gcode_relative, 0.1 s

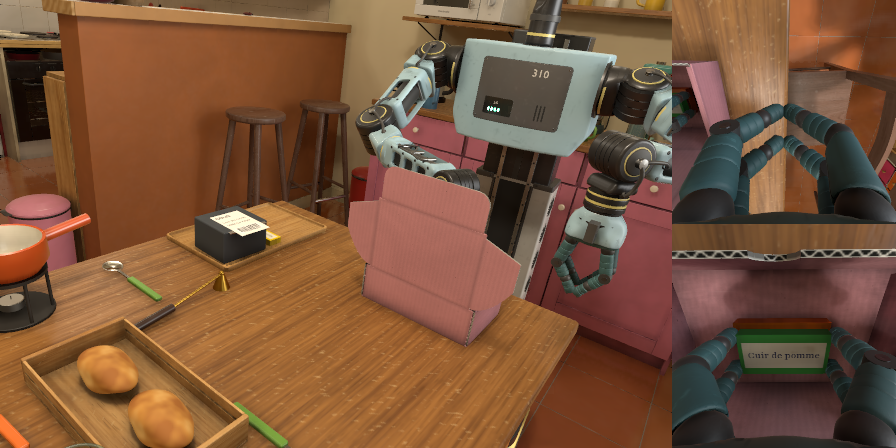R 476 7 35, 0 0 -100, 9 100 0, 84, tips 19 -50 131, 19 50 131, -19 50 131, -19 -51 131. L 474 246 150, 0 0 -100, 9 100 0, 0, tips 19 6 131, 19 -7 130, -19 -7 130, -19 6 130. Base. Camera 1305 266 521, -79 -47 -39, -55 83 10

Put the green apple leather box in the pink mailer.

T1 G91 G1 X-0.4 Y-0.2 Z0.4 A0.0 B0.0 C0.0 S69.4
